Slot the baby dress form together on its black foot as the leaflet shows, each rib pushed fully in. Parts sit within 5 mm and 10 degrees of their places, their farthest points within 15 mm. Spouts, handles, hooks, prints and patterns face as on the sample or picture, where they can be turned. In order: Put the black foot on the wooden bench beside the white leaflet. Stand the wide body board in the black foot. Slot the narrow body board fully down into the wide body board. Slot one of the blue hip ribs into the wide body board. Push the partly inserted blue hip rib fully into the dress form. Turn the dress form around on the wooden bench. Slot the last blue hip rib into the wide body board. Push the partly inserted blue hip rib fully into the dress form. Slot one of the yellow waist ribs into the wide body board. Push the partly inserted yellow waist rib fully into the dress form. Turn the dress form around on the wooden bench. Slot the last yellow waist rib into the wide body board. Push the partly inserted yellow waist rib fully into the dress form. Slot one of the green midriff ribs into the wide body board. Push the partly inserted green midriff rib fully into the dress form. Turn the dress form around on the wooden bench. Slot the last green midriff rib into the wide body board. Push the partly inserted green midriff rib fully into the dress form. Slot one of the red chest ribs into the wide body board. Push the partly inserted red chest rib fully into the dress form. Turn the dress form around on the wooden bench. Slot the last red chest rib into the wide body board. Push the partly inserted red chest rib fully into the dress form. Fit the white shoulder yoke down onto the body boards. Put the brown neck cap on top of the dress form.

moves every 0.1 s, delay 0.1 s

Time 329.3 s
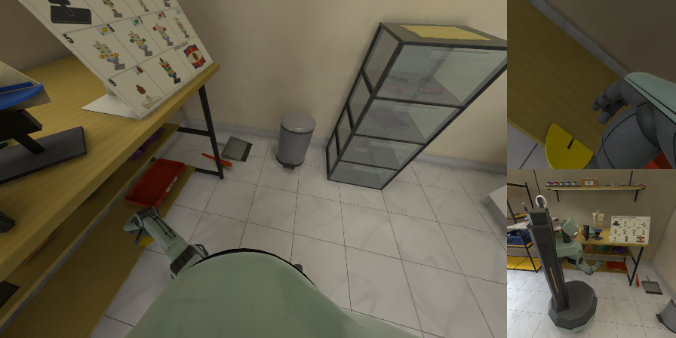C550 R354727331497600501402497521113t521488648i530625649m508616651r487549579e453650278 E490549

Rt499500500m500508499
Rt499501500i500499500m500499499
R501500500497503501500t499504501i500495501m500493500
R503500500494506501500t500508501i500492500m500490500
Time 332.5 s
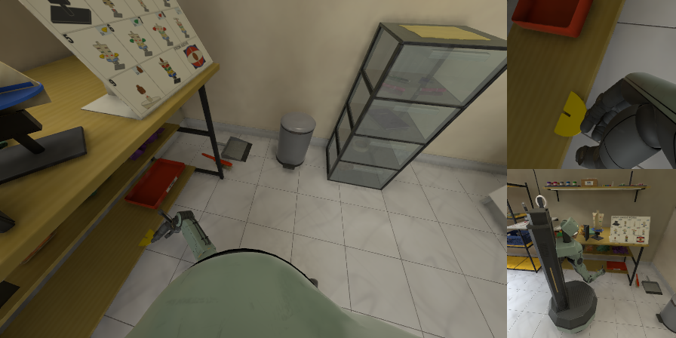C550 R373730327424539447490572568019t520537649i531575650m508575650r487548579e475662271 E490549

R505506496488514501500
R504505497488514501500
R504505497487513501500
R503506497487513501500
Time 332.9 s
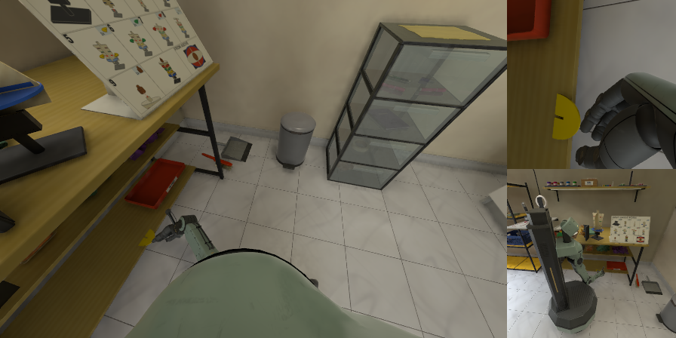C550 R374732326414529458502584554019t520537649i531575650m508575650r487548579e478663268 E490549

R503507497488514501500
R502507497488514501500
R502507497487514501500
R501507497487514501500
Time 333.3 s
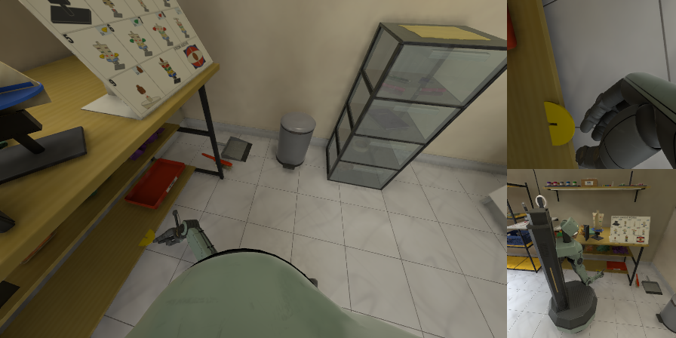C550 R375735325406520473510593535019t520537649i531575650m508575650r487548579e480664265 E490549

R500509497488513501500
R499510498488513502500
R497513498488513502500
R494515499488513502500
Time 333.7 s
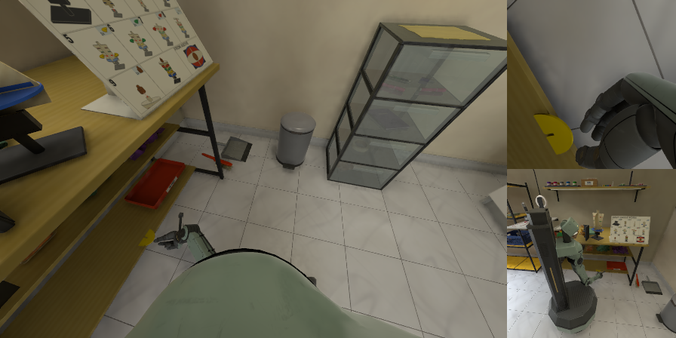C550 R375738325402514490513598514019t520537649i531575650m508575650r487548579e479664264 E490549

R490515501490511502500
R488513503493508502500
R491509502496504501500
hold
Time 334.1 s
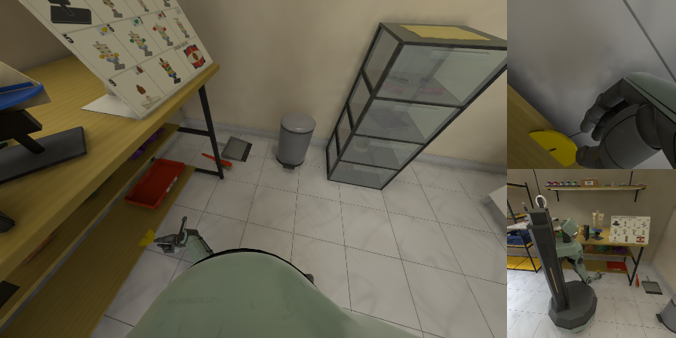C550 R370744326401510503510599499019t520537649i531575650m508575650r487548579e474662268 E490549

hold
hold
R494500503500500501500
R488501505500500503500
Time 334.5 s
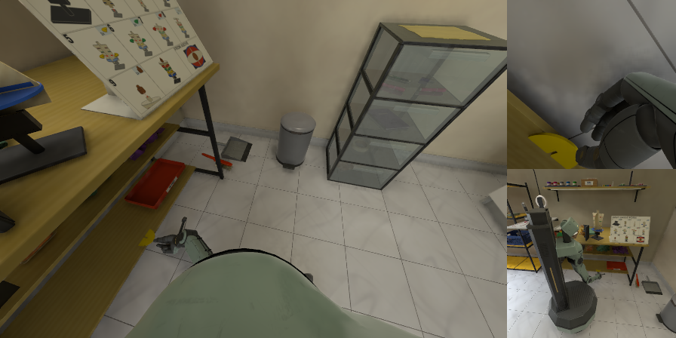C550 R370745326401510503510599498019t520537649i531575650m508575650r487548579e473662269 E490549

R486501505500500503500
R486501505500500503500
R486500505500500503500
R488501505500501502500
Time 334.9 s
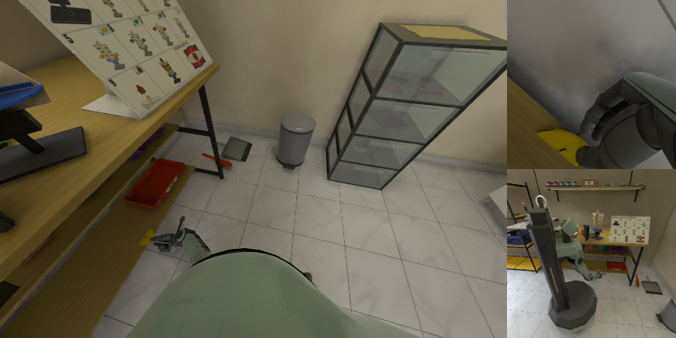C550 R363745328400505503505600498019t520537649i531575650m508575650r487548579e465657276 E490549

R493501503
R498500501
hold
Rt500503500i500499500m500499500
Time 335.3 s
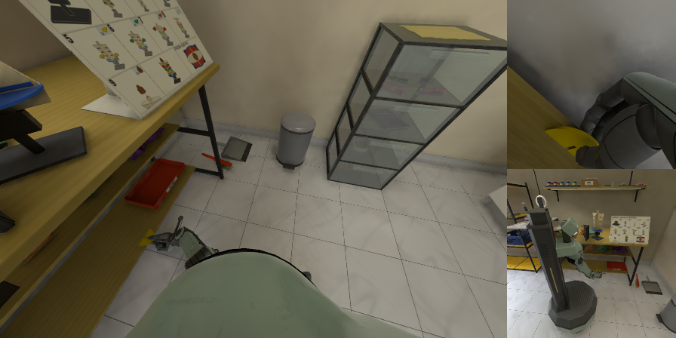C550 R361745329400504504504600498019t520537649i531575650m508575650r487548579e462655278 E490549

Rt500507500i500496500m500495500
hold
Rt500506499i500495500m500495500
Rt500506499i500495500m500495500
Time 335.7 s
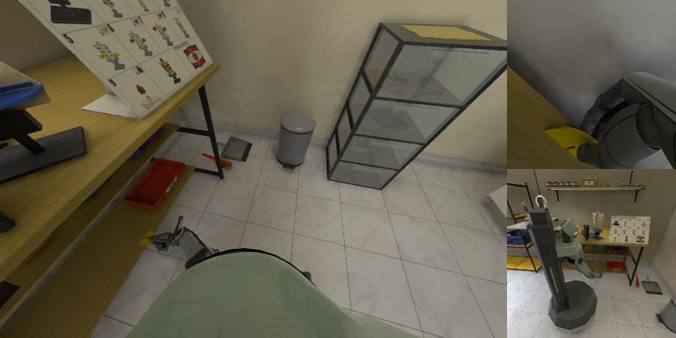C550 R361745329400504504504600498009t520543649i531572650m508571650r487548579e462655278 E490549

Ri500495500m500495500
Ri500495500m500495500
Rt500498500i500495500m500501500
Rt500506498i499497499m500497498
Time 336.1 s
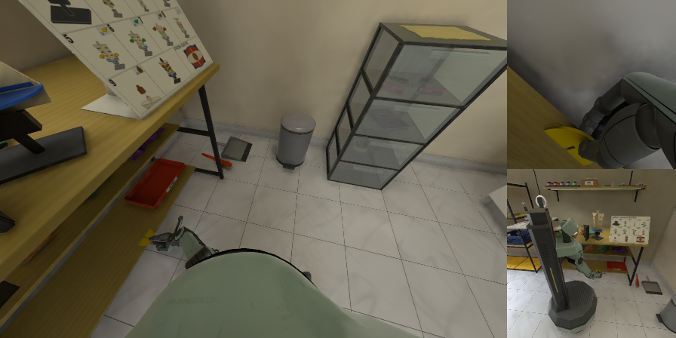C550 R361745329400504504504600498002t520546649i531567650m508567651r487548579e462655278 E490549

Rt502520492i498493496m499491495r500500497
Rt504532486i497488494m499485492r500500496
Rt504532485i497486493m499485492
R500499500i497485494r500500497
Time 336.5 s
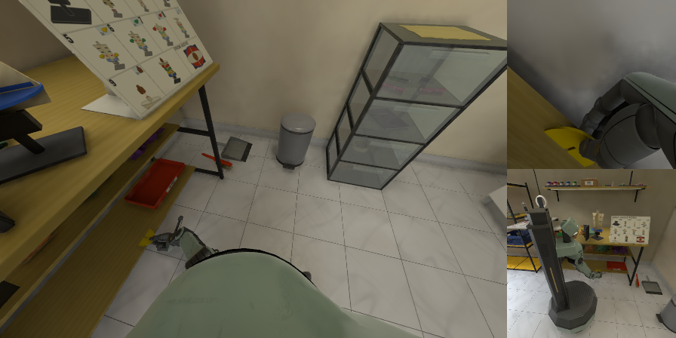C550 R361745329400504504504600498000t520548648i531566649m509566649r487549576e462655278 E490549

R500492500t504530486m497485492r500500497
R502484499r500500497
R506480498r500501497
R509479497r500501497
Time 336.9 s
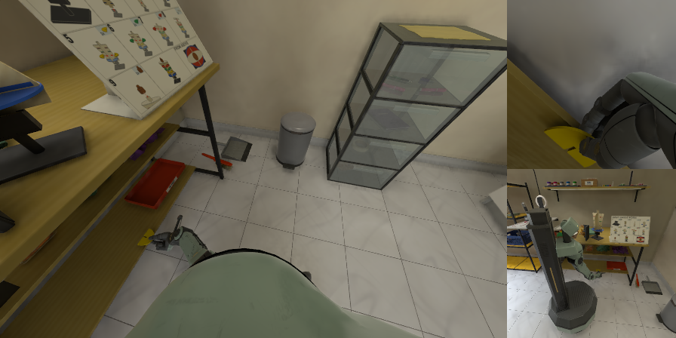C550 R362741329400504504504600498000t520548648i531566650m507566649r487549573e469660272 E490549

R511478497
R512477497r500501497
R509482497
R504491498
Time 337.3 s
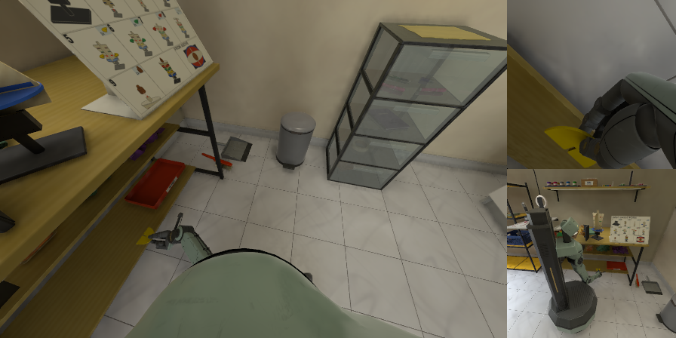C550 R366731328400505504505600498000t520548648i531566650m507566649r487550569e477664265 E490549

Rt504530486r500502499
hold
hold
hold
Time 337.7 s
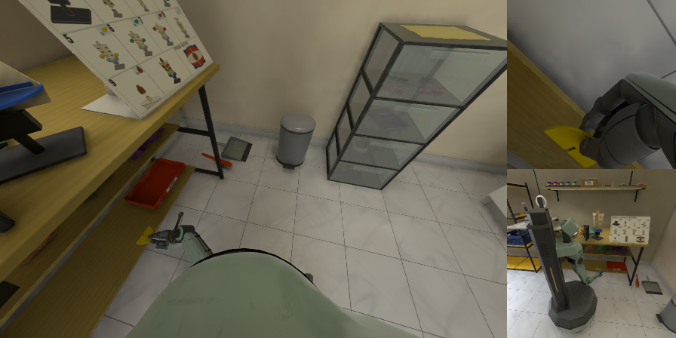C550 R367730327400504504504600498000t520548648i531566650m507566649r487552568e478664264 E490549

R505489501503498501500
R512478502507496502500
R520472502510494504500
R526470502513492505500
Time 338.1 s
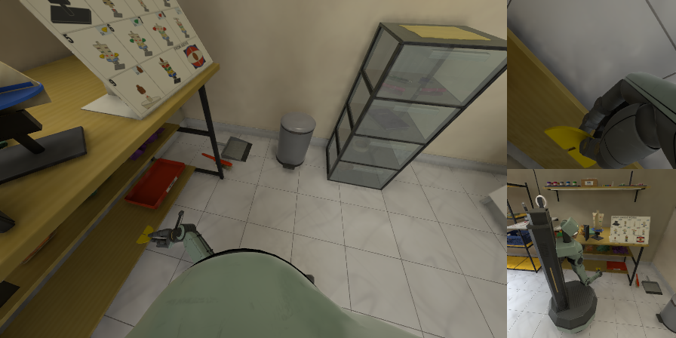C550 R371724328400502500502600505000t520548648i531566650m507566649r487552568e483666260 E490549

R530470501515491505500
R531472501516490505500
R531474502516490506500
R531475502516491506500t503529487i496484493
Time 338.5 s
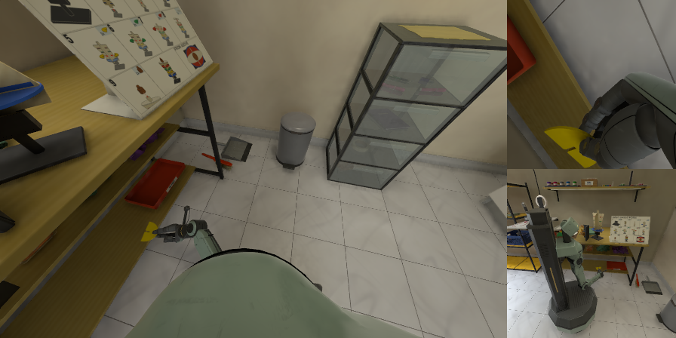C550 R384711328401497486493596527000t520548648i531566650m507566649r487552568e492668253 E490549

R531475501516491506500
R531476501516491506500
R531476501516491506500
R531476500516491506500
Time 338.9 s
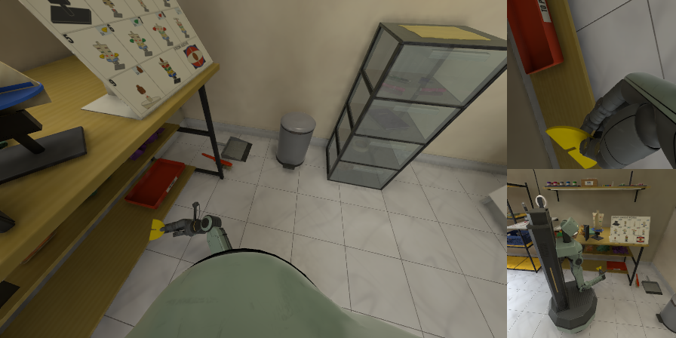C550 R398700328404495472482586547000t519548648i529566650m506566649r487552568e496669248 E490549

R532476500516492506500
R532477500516492506500
R531477500516492506500
R531477500516491506500
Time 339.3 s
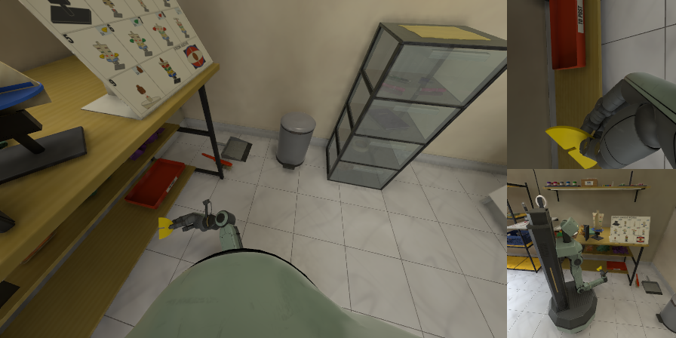C550 R412690327409496460469570564000t519548648i529566650m506565649r487552568e498669245 E490549

R531477499516491506500
R531477499516492506500
R531477499516492506500
R531477499516492506500
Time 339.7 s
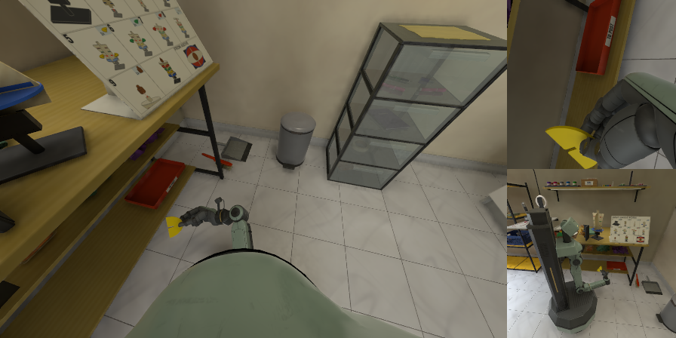C550 R425680326414500449456551574000t519548648i529566650m506565649r487552568e499669246 E490549

R531477499517492506500
R531477498517492506500t502529487m500486493
R531478498516492506500
R531478498516492506500
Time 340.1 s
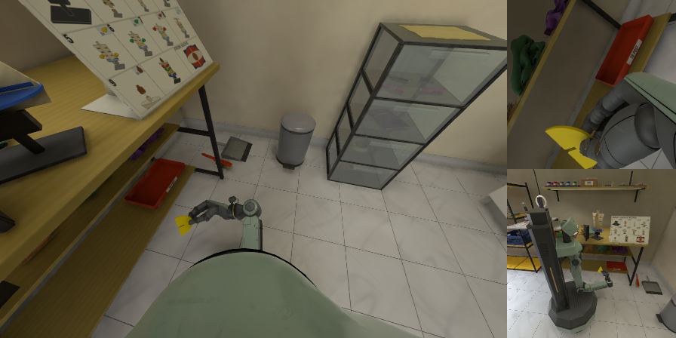C550 R439670325420508441445527579000t519548648i529566650m506566649r487552568e500668250 E490549

R530478499516492506500
R528480498515493506500
R523484498512494505500
R517488499509495503500
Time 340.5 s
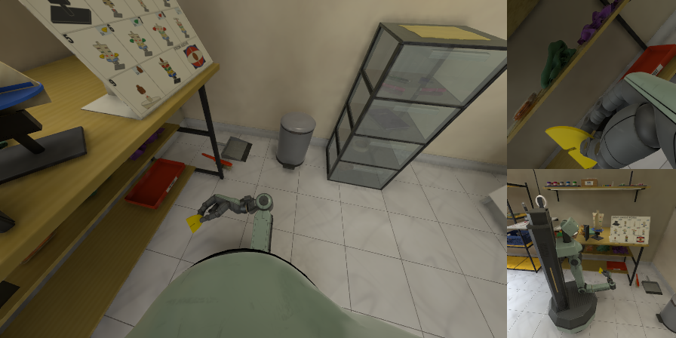C550 R452662324425516436436504577000t519549648i529566650m506566649r487552568e501668255 E490549

R509493500505497502500
hold
hold
hold
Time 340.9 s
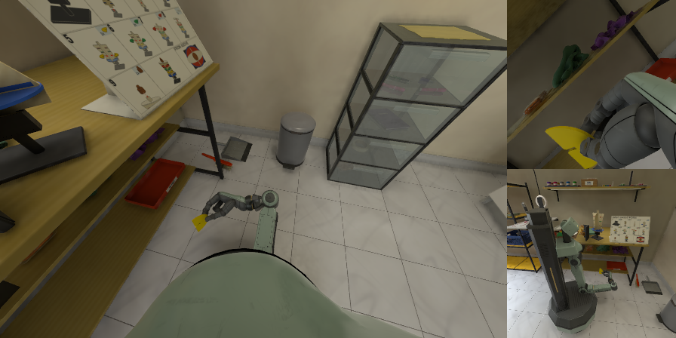C550 R455660324427518435433498574000t519549648i529566650m506566649r487552568e502668256 E490549

R500499500
R500497500e500497501
R500493500e500493500
R500490500e500489500
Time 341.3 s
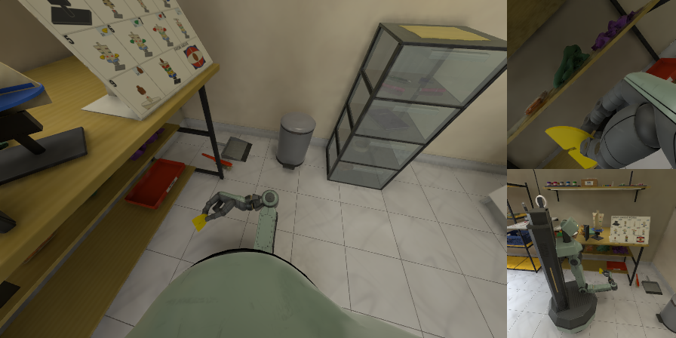C550 R455659324427518434433498574000t519549648i529566650m506566649r487552568e502668256 E490549

R500488500e500487500
R500485500e500484500
R500481500e500481500
R500478500e500479500
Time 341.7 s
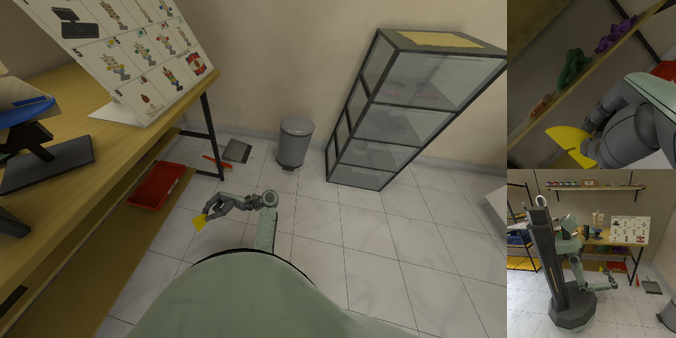C550 R455659324427518434433498574000t519549648i529566650m506566649r487552568e502668256 E490549

R500476500e500479501
R500475500e500479501
R500477500t501529487i498483492m501486493e500479501
R500478500e500479501
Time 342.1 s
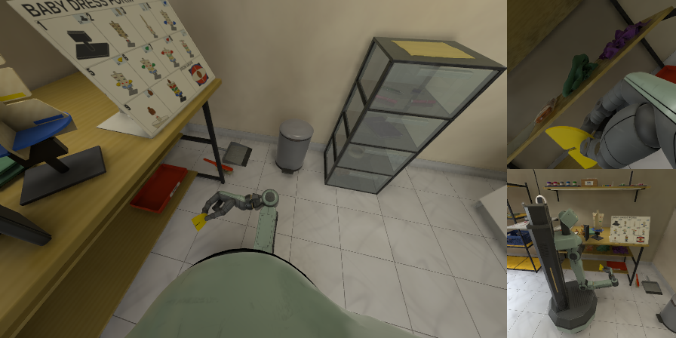C550 R455658324427518434433498574000t519548648i529566650m507566649r487552568e502668257 E490549

R500479500e500479500
R500480500e500479500
R500481500e500479500
R500479500e500479500
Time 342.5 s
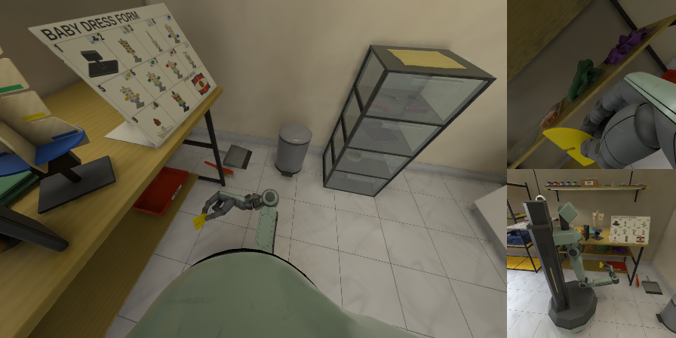C550 R455658324427518434433498574000t518548648i529565649m509566650r487552568e502668257 E490549

R500478500t503529487i498485494e500479500
R500478500e500479500
R500480500e500479500
R500479500e500479500
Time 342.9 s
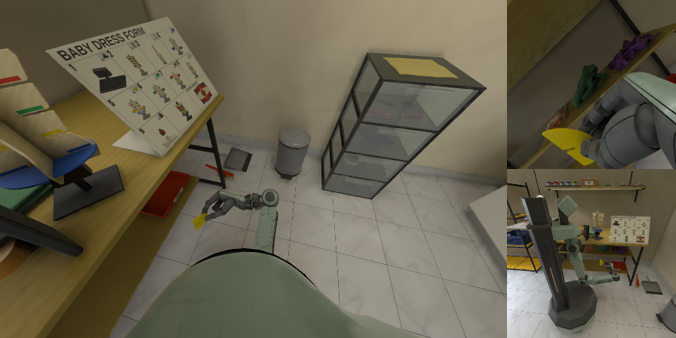C550 R455658324427518434433498574000t518548648i531564649m509566650r487552568e502668257 E490549

R500479500e500479500
R500478500e500479500
R500479500t504530487i496487494e500479500
R500480500e500479500
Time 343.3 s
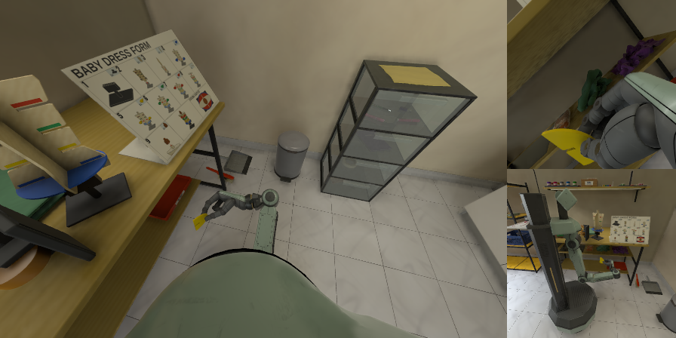C550 R455658324427518434433498574000t518548648i530564649m509566650r487552568e502668257 E490549

R500479500e500479500
R500479500e500479500
R500480500e500479500
R500479500e500479500
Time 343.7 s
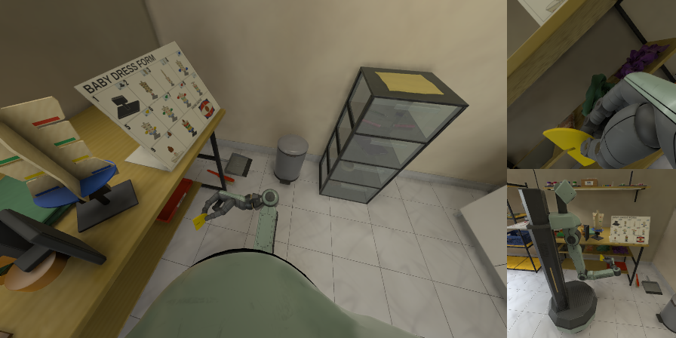C550 R455658324427518434433498574000t518548648i529565649m509566650r487552568e502668257 E490549

R500480500e500479500
R500479500t505529486i498485493e500479500
R500480500e500479500
R500479500e500479500
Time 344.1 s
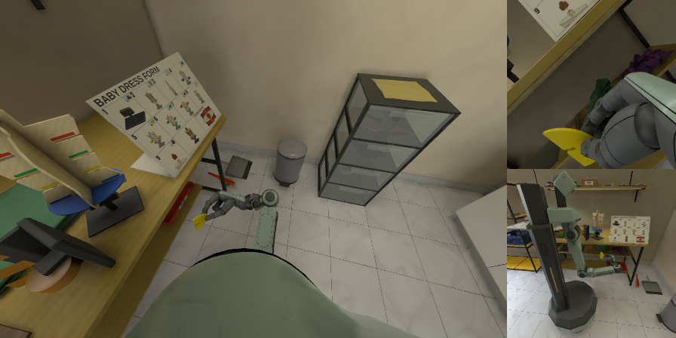C550 R455658324427518434433498574000t518548648i529565649m509566650r487552568e502669257 E490549

R500478499e500479500
R500478500t506529487m498484492e500479500
R500479500e500479500
R500480500e500479500
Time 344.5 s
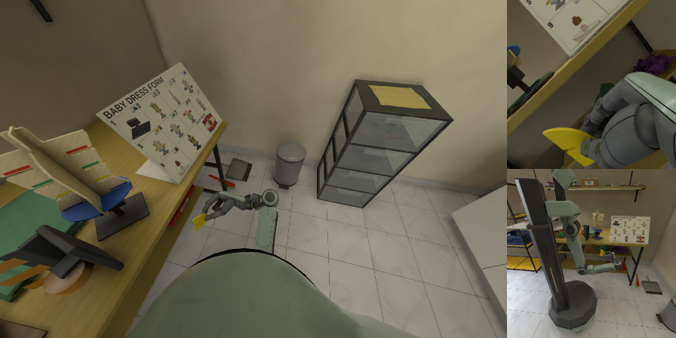C550 R455658324427518434433498574000t518548648i529565649m510566650r487552568e502668257 E490549

R500479500e500479500
R500479500e500479501
R500479500e500479501
R500480500e500479500
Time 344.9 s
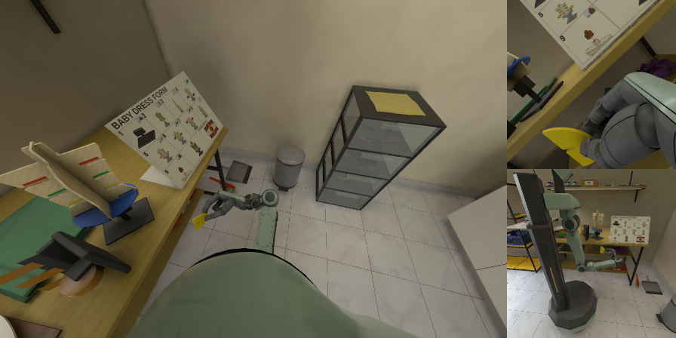C550 R455658324427518434433498574000t519548648i529565649m510566650r487552568e502668257 E490549

R500479500e500479500
R500479500e500479500
R500479500e500479500
R500481500i499486494m497484491e500479500
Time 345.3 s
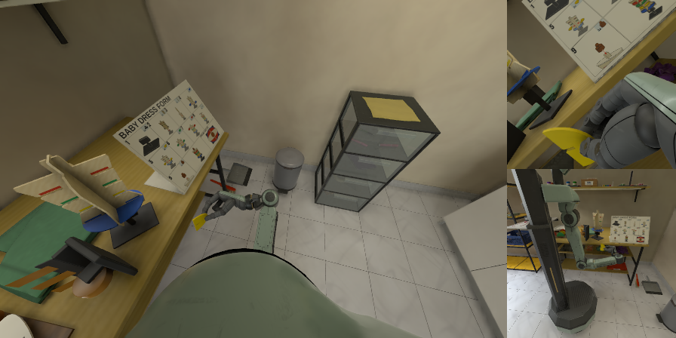C550 R455658324427518434433498574000t519548648i529565649m510566650r487552568e502668257 E490549

R500484500e500479500
R500487500e500482499
R500490500e500488500
R500493500t505530486i496488494m496483490e500493500
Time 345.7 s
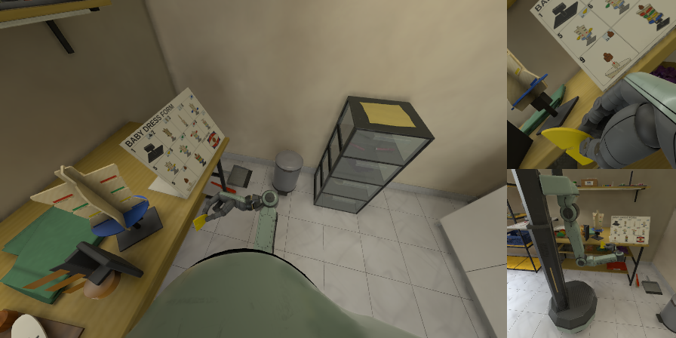C550 R455660324427518434433498574000t519548648i531564649m511566650r487552568e502668256 E490549

R500496500
hold
hold
hold
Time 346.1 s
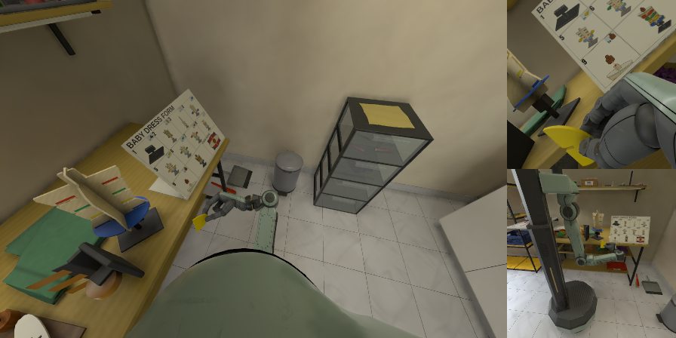C550 R455660324427518434433498574000t520548648i530565649m512565649r487552568e502668256 E490549

R500498500
R500493500e500494500
R500485500e500485500
R500478500e500479501
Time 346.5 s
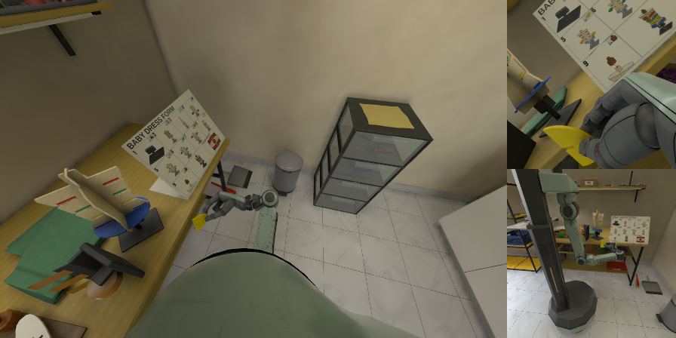C550 R455659324427518434433498574000t520548648i530565649m512565649r487552568e502668256 E490549

R500474500e500478501
R500475500t505530486m495483490e500479501
R500478500e500480500
R500482500e500480500
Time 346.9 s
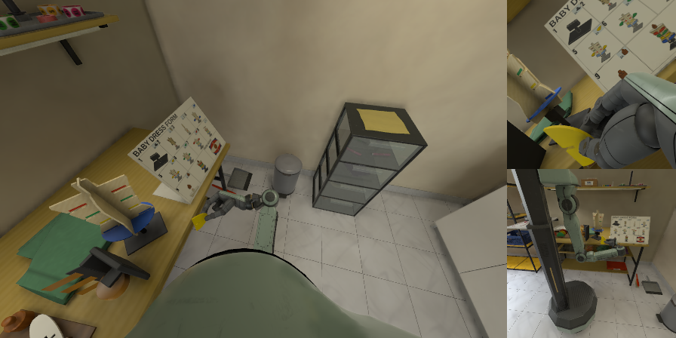C550 R455658324427518434433498574000t520548648i530566649m512565649r487552568e502668257 E490549

R500489500e500482499
hold
hold
R500499500
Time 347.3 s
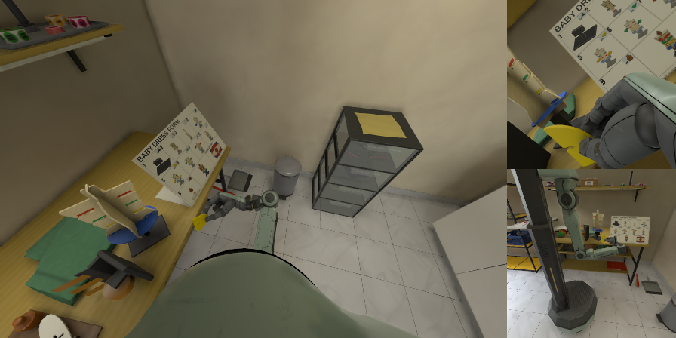C550 R455660324427518434433498574000t520548648i530566649m511565649r487552568e502668256 E490549

hold
hold
Rt506530486i498487495m495482490 E506500
E526499
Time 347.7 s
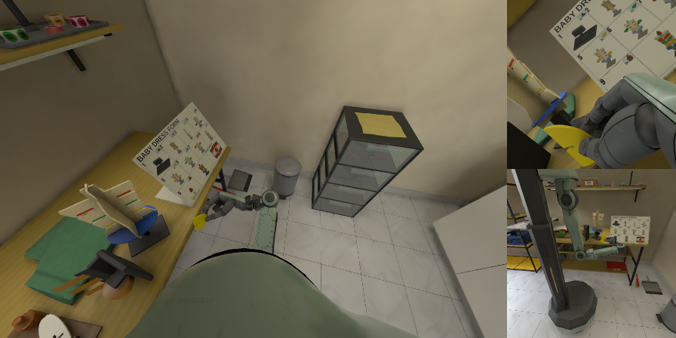C550 R456660324426518435433498575000t520548648i530566649m510565649r487552568e502668256 E490549

E556497
Rt504530486m499486492 E589495
Ri498485494m499488493 E617493
E635492
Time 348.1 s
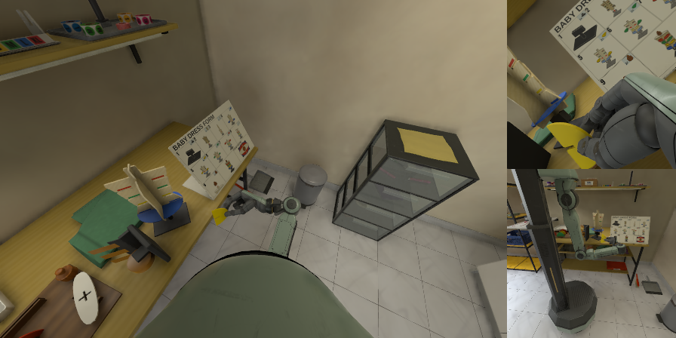C548 R488660333409518462461498592000t522548648i531567650m509563649r487552568e510668255 E509548

E640492
Rt502530486i496486495m500489494 E631493
E610494
E578496
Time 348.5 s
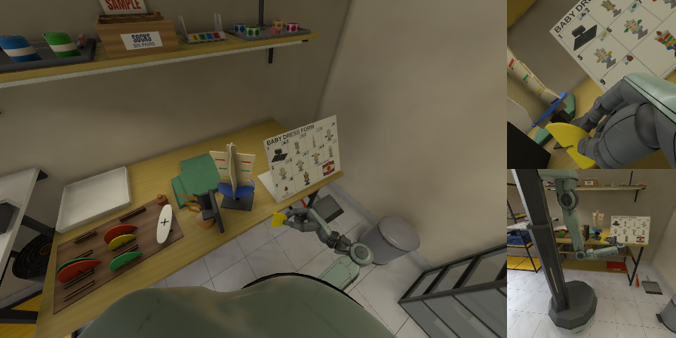C547 R547661324403518517517498599000t522548648i531567650m506564649r487552568e522669245 E542546

Rt501530486i497485493
hold
hold
hold
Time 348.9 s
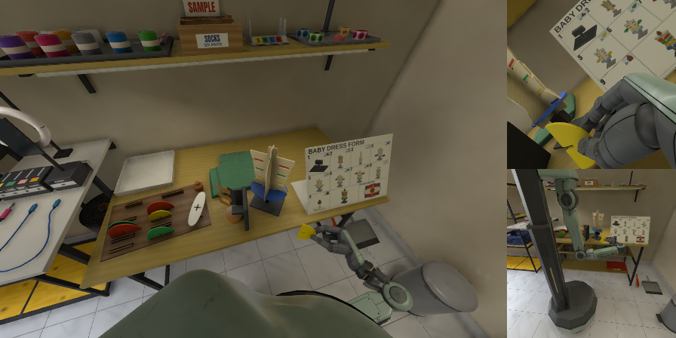C546 R560661316407518531532498595000t522548648i531567650m507564649r487552568e524669242 E551546

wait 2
Rt500529487
R500497500501499499500
R500488502504498496500
R500481505507497493500
R499480507510496490500
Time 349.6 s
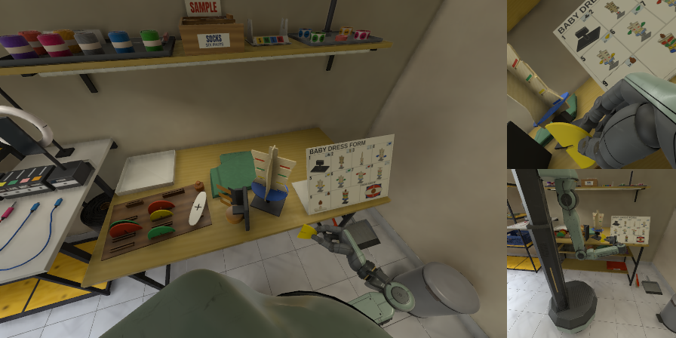C546 R560657316407521530530493595000t522548648i531567650m507564649r487552568e527669243 E551546

R499482509513495489500
R500483510514494489500t499529486
R500485509514494489500
R499486509514495488500
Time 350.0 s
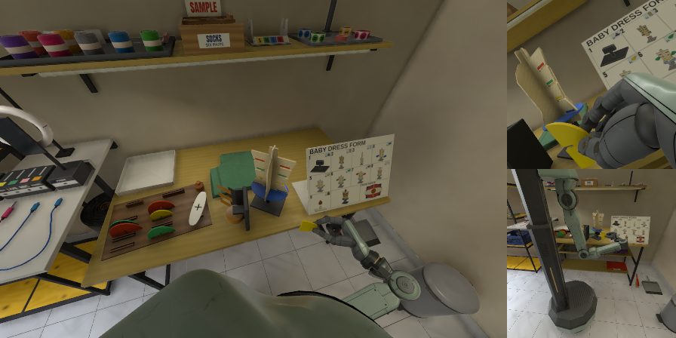C546 R560650320409531528519471594000t522548648i531567650m507564649r487552568e532667246 E551546

R499487509514495488500
R499487509514495488500
R499488509514495489500
R499488510514494489500
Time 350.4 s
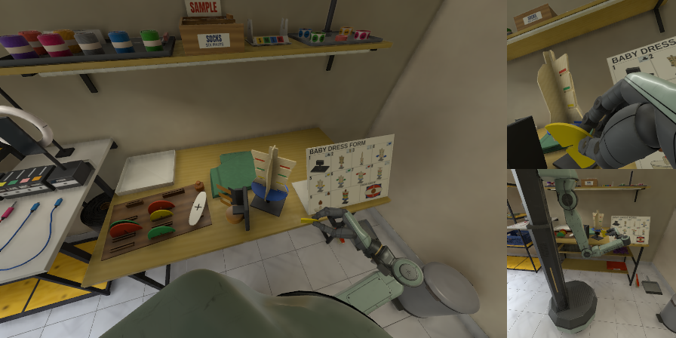C546 R560645324414542529504449586000t521548648i531567650m507565649r487552568e537666250 E551546

R499488510514494488500t498529487
R499488509514495488500
R498489509514495489500
R498489509514495489500
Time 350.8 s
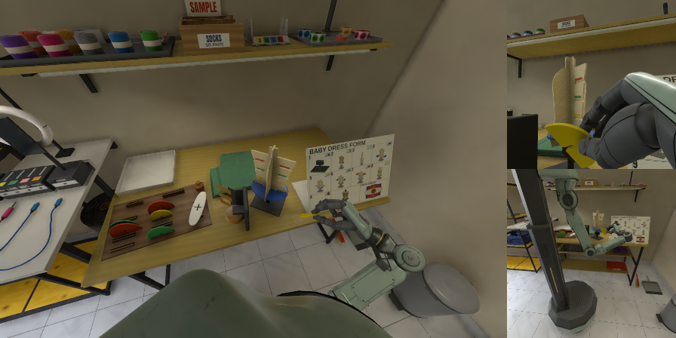C546 R560640328420551531486433573000t521548648i531567649m507565649r487552568e542664254 E551546

R498489509514495488500
R498489510514495488500
R498490510514494489500
R498490510514494489500
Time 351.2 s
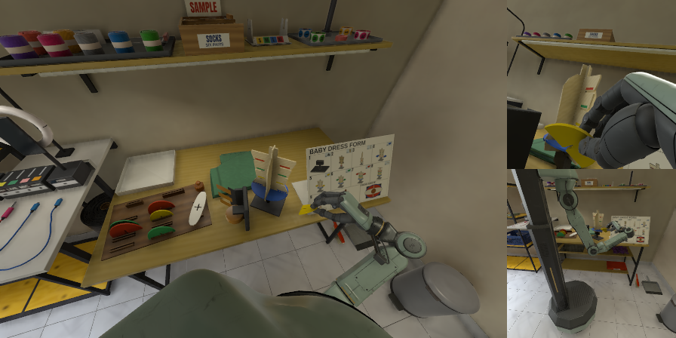C546 R559636333427557537468423555000t521548648i531567649m507565649r487552568e547661259 E551546

R497489511514495489500
R496489511514495489500
R495490512514495488500
R494491514514495488500
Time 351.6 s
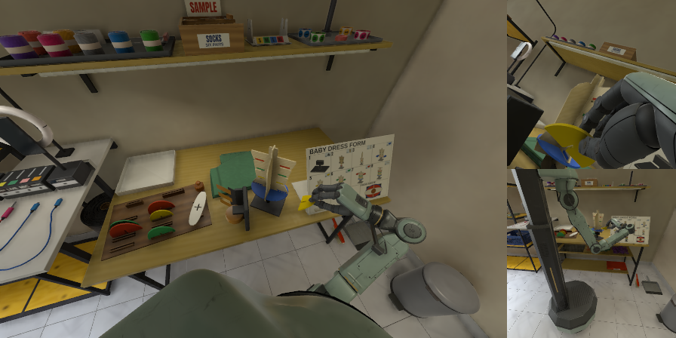C546 R558631338434561544450421534000t521548648i531567649m507565649r487552568e550658264 E551546

R490492519513495489500t498529486i496485494
R482494526512495491500
R476496530509496494500
R476497527504499497500t498528487i497483493
